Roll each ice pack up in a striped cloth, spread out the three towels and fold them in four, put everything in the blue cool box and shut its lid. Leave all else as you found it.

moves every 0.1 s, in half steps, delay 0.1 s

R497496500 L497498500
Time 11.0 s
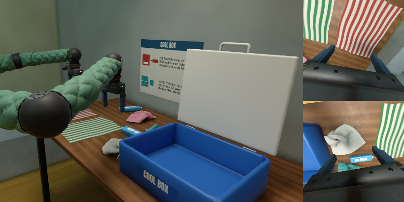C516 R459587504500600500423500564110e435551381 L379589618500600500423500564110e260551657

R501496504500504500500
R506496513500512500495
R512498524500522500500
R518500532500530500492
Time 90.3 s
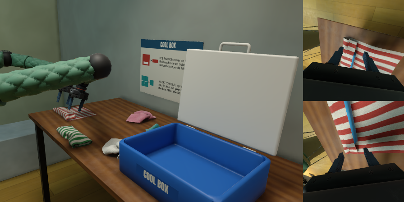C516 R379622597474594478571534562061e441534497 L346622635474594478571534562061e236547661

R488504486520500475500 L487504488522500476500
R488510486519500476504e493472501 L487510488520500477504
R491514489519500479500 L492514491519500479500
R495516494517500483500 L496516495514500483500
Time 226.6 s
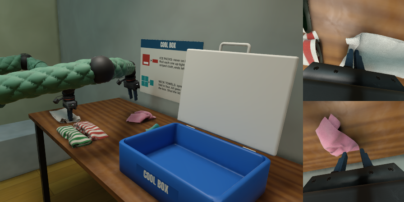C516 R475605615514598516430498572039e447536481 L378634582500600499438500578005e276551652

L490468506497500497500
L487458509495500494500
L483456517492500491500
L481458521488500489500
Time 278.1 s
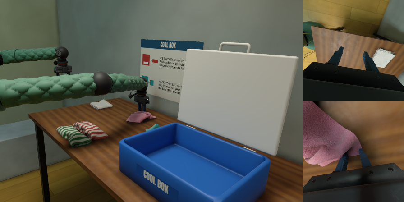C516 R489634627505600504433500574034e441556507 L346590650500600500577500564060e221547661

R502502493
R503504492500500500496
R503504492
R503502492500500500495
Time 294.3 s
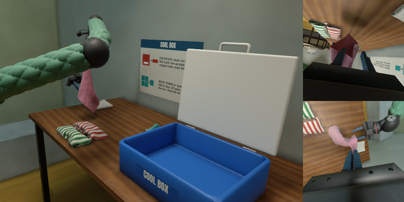C516 R407538606475593528439463570004e444519471 L390594621561557446566500575046e231579661

L505508493
L500504497
L499498498
hold
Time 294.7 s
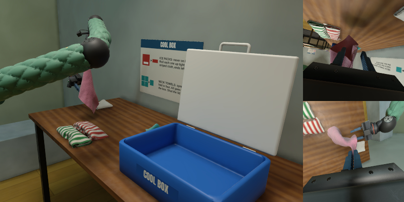C516 R407537606475593528439463570004e444519471 L392596620561557445566500575046e233580661

hold
hold
L499496498500500500492
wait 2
L499496498
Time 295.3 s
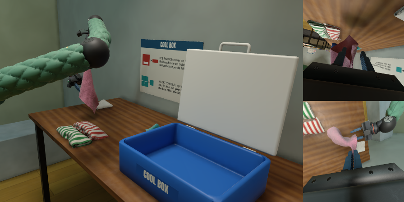C516 R407537606475593528439463570004e444519471 L392596620561557445566500575038e233580661

L499496498500500500492
hold
L499496498500500500492
L500494497
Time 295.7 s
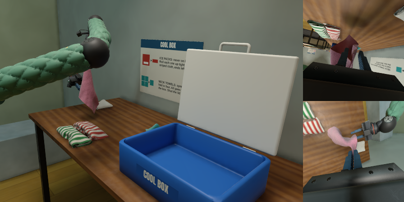C516 R407537606475593528439463570004e444519471 L392595620561557445566500575030e233580661

L500494497500500500493
hold
L497496497500500500493
hold
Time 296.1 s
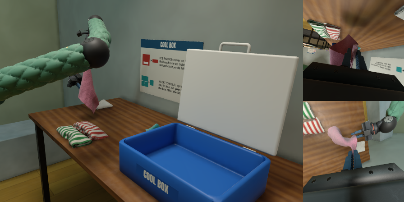C516 R407537606475593528439463570004e444519471 L392595620561557445566500575015e233580661

L500494497
hold
L499496498
L499498498500500500495
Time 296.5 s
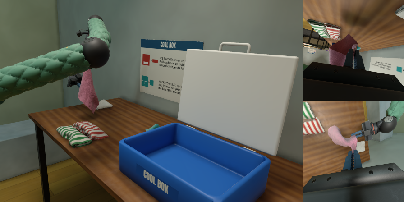C516 R407537606475593528439463570004e444519471 L392595620561557445567500575007e234579661

hold
hold
L497496497
hold
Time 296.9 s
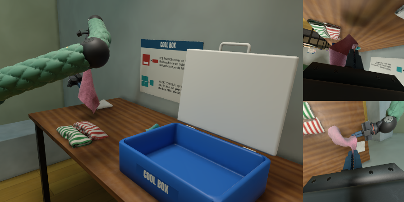C516 R407537606475593528439463570004e444519471 L392595620561557445567500575003e234579661

hold
hold
hold
hold
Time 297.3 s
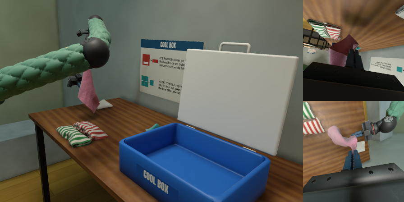C516 R407537606475593528439463570004e444519471 L392595620561557445567500575003e234579661

hold
R493498498 L488492505504500502500
R487502498 L475488514507500505500
R478504496 L460480521508502509500
R474506494500498500500 L451478526510502512500e481472503
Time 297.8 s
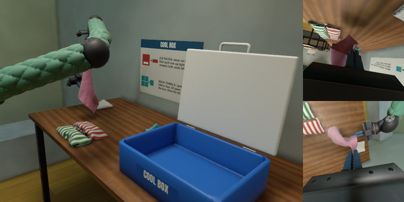C516 R406538606475593528439463570004e444519471 L390594621560559447567499575003e232578661

R471508494 L446472526513502512500e479464503
R471508494498500501500 L443472526513502512500e473466502
R468508493498500501500 L446474523512504514500e480472501
R468508493498498501500 L447474522512504514500e480470501
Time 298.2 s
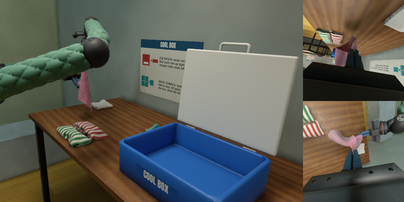C516 R401540605475593527439463570004e444519471 L379589627554568451568499574003e225570662

R469508492e498504513 L448472519512502514500
R469508492 L448470516512502514500
R467504489500500503500 L448466516512502514500
R464510489 L448472513512502514500
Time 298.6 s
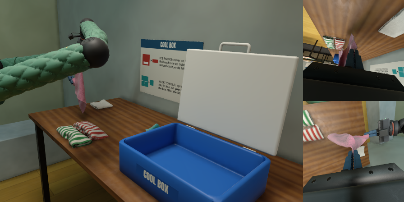C516 R394542604474593526439463570004e444518471 L368583632547577456569499572003e218562662

R467508489 L450470512512504514500
R467508489498498501500 L451468511512504514500
R467508489 L453468507513504515500
R464508489 L450466506513504518500
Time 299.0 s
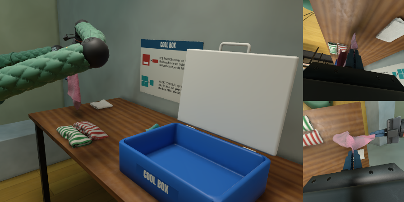C516 R387545602473593526439463570004e444519471 L358578635538584462570500571003e213556661

R463508487498500501500e498500513 L450466504513504521500
R461508486498500504500e498500513 L449464502513504521500
R460508484 L448462500513504521500
R460508484497500503500 L449464499513504521500
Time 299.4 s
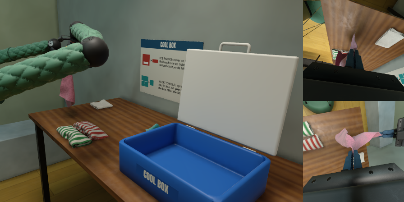C516 R379547600471593524439463570004e444518472 L347571636525592470572503569003e210549660

R460506484497500503500 L448462498514504522500e503460495
R460508484 L448462495513504521500
R459508483500500503500 L447460491513504521500
R455508481497500503500 L447458488513504521500
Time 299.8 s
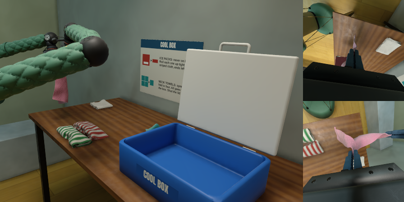C516 R371549598470593523440463571004e443518473 L336564636511597478573507568003e208541659

R456508483 L450458488513504521500
R456508483498500501500e497500515 L450458488513504521500
R463506485500498503500e498500513 L460466487510502518500e502458490
R473502487 L471472488508502512500e500450487
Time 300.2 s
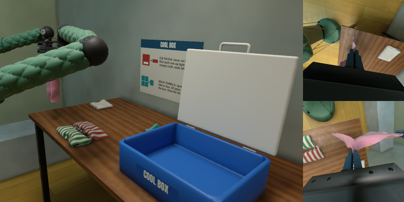C516 R362552595469592522441463571004e443517475 L325556634496599487573511567003e207534657

R487500491498500501500 L486484493504502507500e503468492
L496492495e510494499
hold
hold
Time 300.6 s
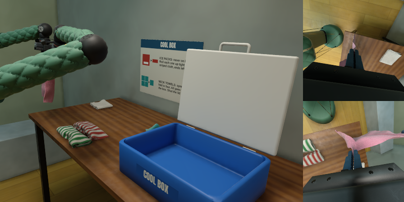C516 R358552593468592521441463571004e442516476 L321552633490599491573514567003e205527655

hold
hold
hold
L500496494
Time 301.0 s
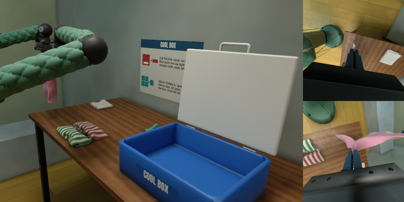C516 R358552593468592521441463571004e442516476 L321552633490599491573514567003e205527655

hold
hold
hold
hold
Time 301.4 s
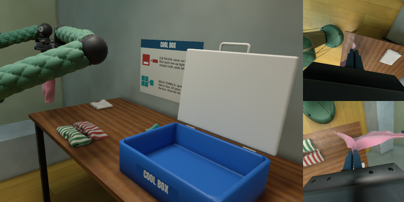C516 R358552593468592521441463571004e442516476 L321552633490599491573514567003e205527655

hold
hold
hold
hold
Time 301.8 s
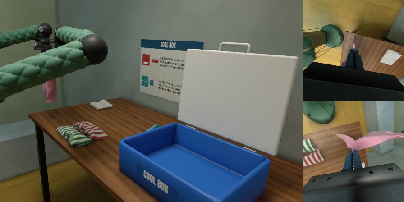C516 R358552593468592521441463571004e442516476 L321552633490599491573514567003e205527655

hold
hold
hold
hold
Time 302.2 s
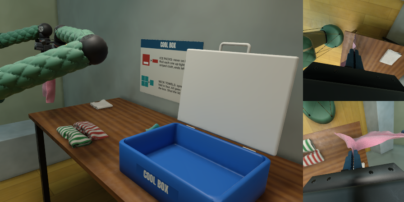C516 R358552593468592521441463571004e442516476 L321552633490599491573514567003e205527655

hold
hold
hold
hold
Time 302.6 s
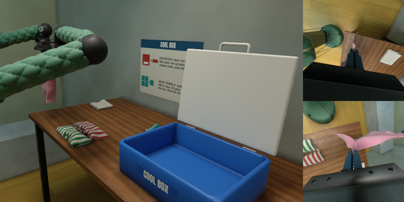C516 R358552593468592521441463571004e442516476 L321552633490599491573514567003e205527655

hold
hold
hold
hold
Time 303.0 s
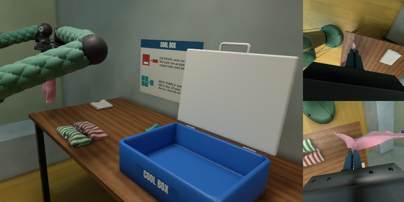C516 R358552593468592521441463571004e442516476 L321552633490599491573514567003e205527655

hold
R494498490504494499500 L493496492
R487498482506486498500 L485498486498500501500
R479500473507478496500 L475498480497500503500
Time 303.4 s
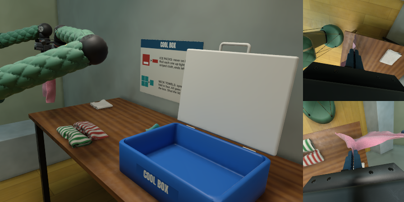C516 R357552593468592521439463570004e442516475 L321552633490599491573514567003e205527655

R470500468507472496500 L466500473497500505500
R464502465510468496500 L461502467497500505500
R463504463510468496500e505516503 L460504466495500504500e479506497
R463506460510468496500e504514502 L459506464495500504500
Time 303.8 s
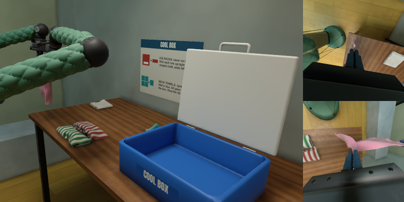C516 R352553587466592520426461555004e444519475 L314553628487599489573517566003e200528655

R461508457509468495500 L457506463495500504500
R459510456509468495500 L456508461495500504500
R456512456510470496500 L455510457497502505500
R450516451504482499500e504512505 L449514454495502507500
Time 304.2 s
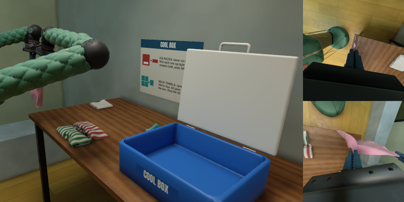C516 R343555579465592519414460533004e444521474 L305555621485598486572521566003e193530653

R443520443500492503500e500502503 L444520445494500505500
R440526443495498504500e501504507 L440526443494500505500
R447534448495500504500e502510509 L444532448495500507500
R464542465497500505500 L464542465494500508500
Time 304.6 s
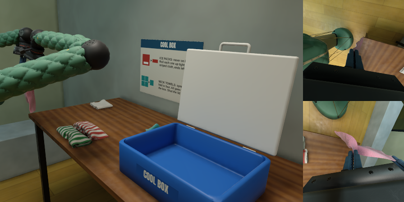C516 R331560568463591517412459525004e444521475 L293560610481597483572525565003e185533652

R484548482497500505500 L486550481494500505500
R496562493495500504500 L498560491494500505500e501528507
R499570496497500503500 L499568496497500505500e501526507
R498578494497500503500 L497578497497500505500e502532509
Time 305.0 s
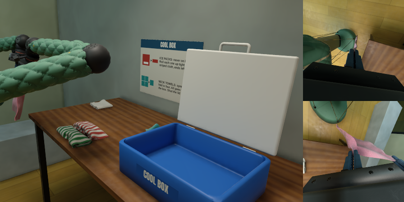C516 R327571564460590515414457527004e446526476 L288571606477595479571531564003e182537652

R498584494498500504500 L499582496497500503500e505538509
R497584497498500504500 L499584496497500503500e508540509
R500582497 L500582497495500504500e508538509
R500576497498500501500 L500574497e509534508
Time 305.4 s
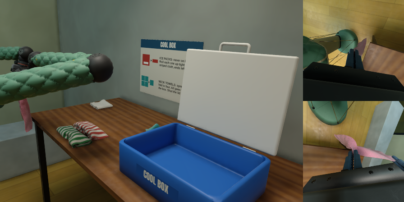C516 R326589563457590513415456528004e448536478 L288589606474594477570535563003e182544653

R502570499497500503500 L502570499498500504500e511530509
R507560502 L504562502498500504500
R511560506498500501500e504542507 L510560505
R515556511e504538505 L515554511498500501500
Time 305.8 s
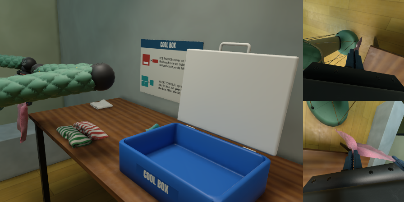C516 R327605564456589511415455528004e449545480 L288605606471592474569538562003e183550655

R517552514498500501500e504538505 L517550514498500501500
R520544514e506534498 L522544516498500501500
R523538517 L523538517498500501500
R524534519500500503500 L524534522498500504500
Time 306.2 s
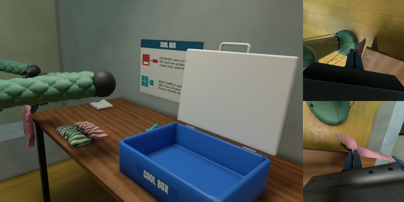C516 R330616567455589510416454529004e450551481 L292616609470592473568540561003e187555656

R528528523 L528526523
R534528527 L532526525498500501500
R534524527500500500500 L535522528e538508510
R533518529498500501500 L533518529498500501500e538504510
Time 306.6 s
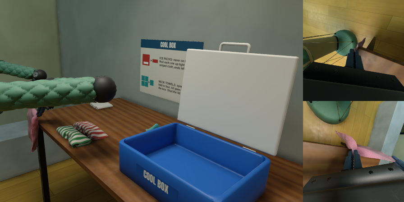C516 R336623572454588510416453529004e450557480 L298623615469591472567542561003e193558658

R535514531 L535514531
R535510528e500514503 L535510528
R536504530e498504507 L536504530
R536502530 L535502528
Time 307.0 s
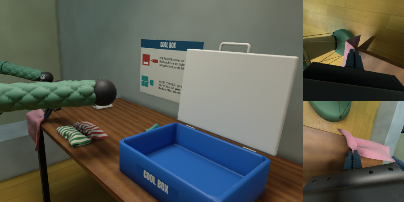C516 R343627579453588509417453529004e450560480 L305627621468590471567543560003e200559660

R536504530 L536502530500500500500
R537504531 L537504531
R537502534 L539502533
R537502531 L537500531
